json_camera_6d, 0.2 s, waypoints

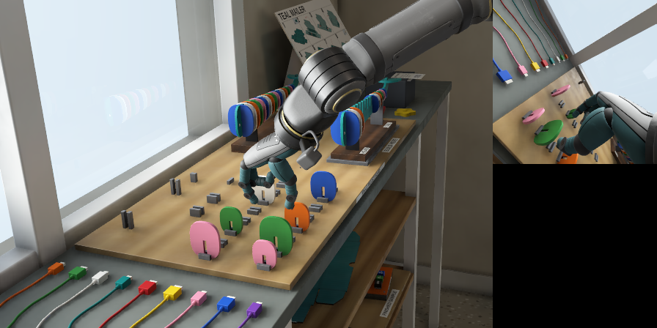R 35 51 908, 17 82 54, -90 -10 43, 27, tips 13 12 104, 12 67 105, 5 36 62. Base. Camera 457, -6 -94 -34
{"arm": {"position": [0.035, 0.051, 0.908], "rotation": [-0.407, 0.560, -0.722, -0.897, -0.096, 0.431], "gripper": 0.027, "thumb": [0.013, 0.012, 0.104], "index": [0.012, 0.067, 0.105], "middle": [0.005, 0.036, 0.062]}, "base": [0.000, 0.000, 0.000]}

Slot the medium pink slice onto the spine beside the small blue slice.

{"arm": {"position": [0.023, 0.084, 0.888], "rotation": [-0.406, 0.557, -0.725, -0.898, -0.097, 0.428], "gripper": 0.027, "thumb": [0.013, 0.012, 0.104], "index": [0.012, 0.067, 0.105], "middle": [0.005, 0.036, 0.063]}, "base": [0.000, 0.000, 0.000]}
